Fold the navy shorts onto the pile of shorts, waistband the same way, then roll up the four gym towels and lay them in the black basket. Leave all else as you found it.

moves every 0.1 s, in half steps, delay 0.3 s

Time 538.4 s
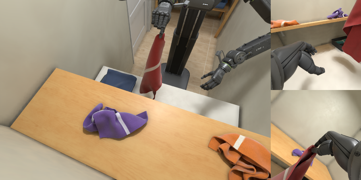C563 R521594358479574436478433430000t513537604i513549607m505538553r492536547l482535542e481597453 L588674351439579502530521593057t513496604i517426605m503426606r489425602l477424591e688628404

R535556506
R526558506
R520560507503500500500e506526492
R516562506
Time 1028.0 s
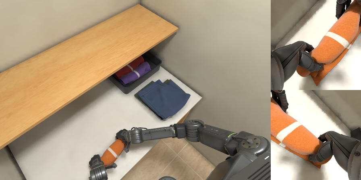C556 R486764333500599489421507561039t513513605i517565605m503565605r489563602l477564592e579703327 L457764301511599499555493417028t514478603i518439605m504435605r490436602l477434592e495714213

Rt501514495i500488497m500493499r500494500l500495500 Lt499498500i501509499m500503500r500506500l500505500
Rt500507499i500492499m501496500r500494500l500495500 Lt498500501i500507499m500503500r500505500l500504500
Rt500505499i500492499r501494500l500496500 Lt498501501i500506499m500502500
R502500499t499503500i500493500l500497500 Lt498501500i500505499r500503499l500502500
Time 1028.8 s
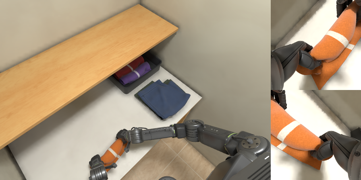C556 R486764333500599489421507561017t515527603i517557605m504556605r489555603l477554592e579703327 L457764301511599499555493417016t515472603i517443605m503444605r489447603l477446592e495714213

Rt498502500 Lt498501501r500502500
Rt498502499i500497499l500499500
Rr500497500 Lr500503500l500501500
R502498499t498502500
R502486500501500502500i500498500 L500488498503500503500m500501500
R502470500504500507500 L500470500507498506500l500501500
R501448502510500511500t499503499 L498448501510498509500
R500428502513502516500r500498499 L497428503516498510500i500503500
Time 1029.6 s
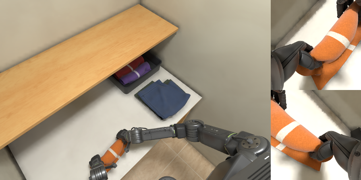C556 R486764332500599489421507561020t514522604i518555605m504555605r489552603l477551592e579703327 L457764301511599499555493417019t514475605i517444605m503444606r489449603l477448592e495714213

R500416502514502518500l500499500 L497416503519498513500
R499410504515502520500e524492521 L499410506521498514500l500501500
R502410507517502523500t499503500e523490522 L500410508523498516500r500502500
R504412516517502523500 L506412516523498516500
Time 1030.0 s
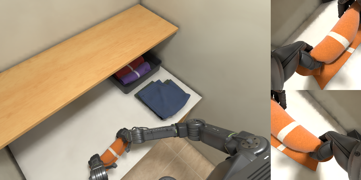C556 R486757333495600493421501561021t514522605i518555606m504555605r489551603l477551592e582703329 L457757301507600503556499417019t513476605i517444606m503445606r489450602l477449592e495714211

R513420528515504520500 L516420527521498516500
R524426541514504518500 L527426540519496513500
R536438553513504516500 L537436551518496511500
R543446559511504515500 L543446557516498510500
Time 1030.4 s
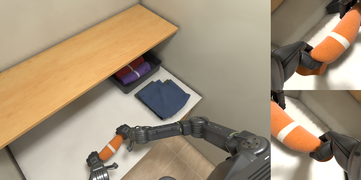C556 R485743334484599502423486562021t513521605i518555606m504554605r489550602l477550592e586702332 L456743303499599515556513419019t513477605i517445606m503445606r489450603l477449592e496714208

R546456561509502513500 L548454562514498510500
R549460566509502513500 L552462563512498509500
R551466567510502511500e562474532 L553466565511498507500e514502551
R552470569508502510500 L557470566511498507500e494494546
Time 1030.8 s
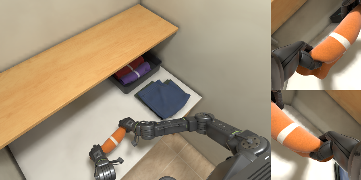C556 R489733342475596509426475562021t513522605i518555606m504554605r489550602l477550592e593700336 L461732311492596525557525422019t513477605i517445606m503445606r489450603l477450592e499716212

R554476570508502508500 L557474568511498507500e477488542
R554480570506502508500 L557478566511500507500e473484542
R554482570506502508500 L557482566509500506500e472482546
R555484568506502508500 L557484566509500506500e472480551
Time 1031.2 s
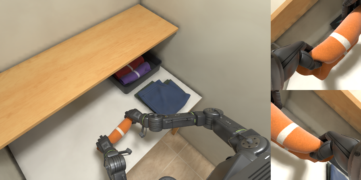C556 R497727353469594514428467561020t513522605i518555606m504554605r489550602l477550592e603696341 L469727322488594531556532424019t513477605i517445606m503445606r489451603l477450592e502717220

R557486568506502508500 L557486566509498504500e478480554
R556488570506502508500 L557488566509498504500e497484559
R556490570506502508500 L557490566509500504500
R554492570506502508500 L560492565507500504500
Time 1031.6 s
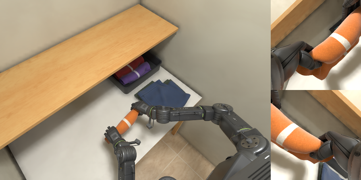C556 R506724365465592518430462561020t513522605i518555606m504554605r489550602l477550592e613692344 L478724333484592535555538426019t513476605i517445606m503445606r489451603l477450592e498714227

R554494563506502508500 L556494562507500504500
R549494558 L552494555507500504500
R540496545505502505500 L542496544
R528496536 L531496533505500503500
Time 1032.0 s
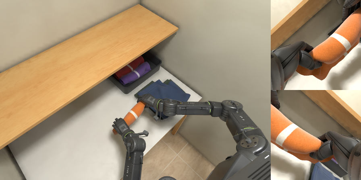C556 R515722376461590521433457560020t513522605i518555606m504554605r489550602l477550592e623687346 L487722344481590539555543428019t513476605i517445606m503445606r489451603l477450592e500712237

R517498521 L520498520
hold
R504498501
hold
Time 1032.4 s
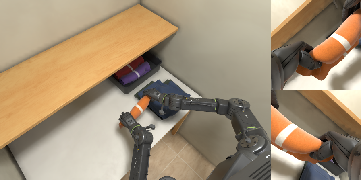C556 R522722385459588524435453560020t513522605i518555606m504554605r489550602l477550592e628684346 L494722353479589542554546430019t513476605i517445606m503445606r489451603l477450592e506711244

hold
hold
hold
L499498496
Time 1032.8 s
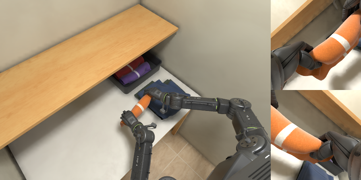C556 R523722387459588524435453560020t513522605i518555606m504554605r489550602l477550592e629683346 L496722354479588542554547430019t513476605i517445606m503445606r489451603l477450592e507711245

R499498496 L497498495
hold
hold
R499498496
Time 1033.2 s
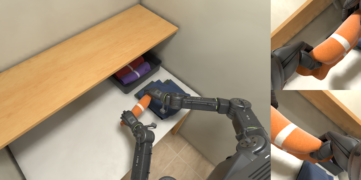C556 R523722387459588524435453560020t513522605i518555606m504554605r489550602l477550592e629683346 L496722354479588542554547430019t513476605i517445606m503445606r489451603l477450592e507711245

hold
hold
hold
hold
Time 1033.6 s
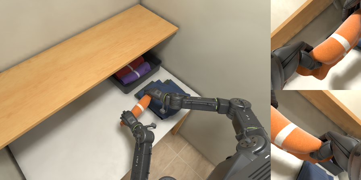C556 R523722387459588524435453560020t513522605i518555606m504554605r489550602l477550592e629683346 L495722354479588542554547430019t513476605i517445606m503445606r489451603l477450592e507711245

hold
hold
hold
Re498512493
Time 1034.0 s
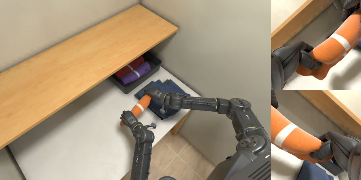C556 R523722386459588524435453560020t513522605i518555606m504554605r489550602l477550592e629683346 L495722354479588542554547430019t513476605i517445606m503445606r489451603l477450592e507711245

Re496536476
Re492560459
Re487576445
Re479582437
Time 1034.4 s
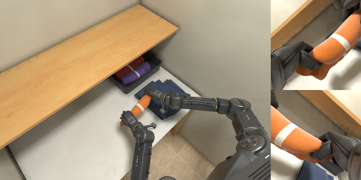C556 R523722386459588524435453560020t513522605i518555606m504554605r489550602l477550592e629684346 L495722354479588542554547430019t513476605i517445606m503445606r489451603l477450592e507711245

R500498498e469584428
Re458586421
Re447584416
R503500497e447570424
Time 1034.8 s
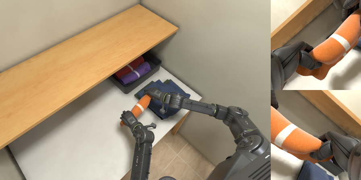C556 R522722386459588524435453559020t513522605i518555606m504554605r489550602l477550592e627694339 L495722354479588542554547430019t513476605i517445606m503445606r489451603l477450592e507711245

Re462544449
hold
hold
hold
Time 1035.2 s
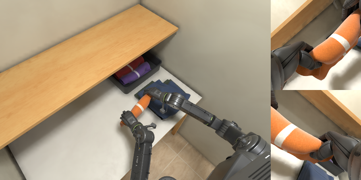C556 R522722386458588523435453560020t513522605i518555606m504554605r489550602l477550592e620707326 L495722354479588542554547430019t513476605i517445606m503445606r489451603l477450592e507711245

hold
hold
B502500500
B511501499
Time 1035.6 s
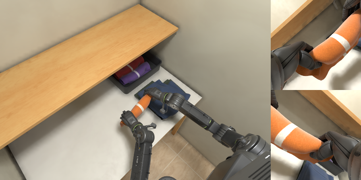C556 R523722386459588524435453560020t513522605i518555606m504554605r489550602l477550592e618709323 L495722354479588542554547430019t513476605i517445606m503445606r489451603l477450592e507711245

B524503497
B536505496
B545505495
B549505495
B548505494
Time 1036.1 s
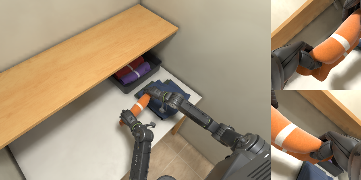C556 R521721389458588525435453560020t512522605i518555606m504554605r489550602l477550592e615709326 L494721356479588543554547430019t513476605i517445606m503445606r489451603l477450592e503711248

B543505495
B534504496
B521503498
B509500499
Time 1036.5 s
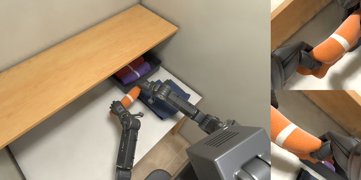C556 R507722403459588525436453561020t512522605i518555606m504554605r489550602l477550592e601709338 L479722371480588543553546429019t513476605i517445606m503445606r489451603l477450592e489711262

B507494498
B514485495
B523475492
B531466490
